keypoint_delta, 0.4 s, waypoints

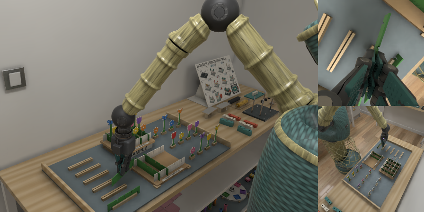R -105 722 953, 0 100 0, 89 0 -45, 2. Base. Camera 833, 2 42 91, 100 -5 0

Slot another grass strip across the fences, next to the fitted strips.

R553499554503501492499501511 B500500500
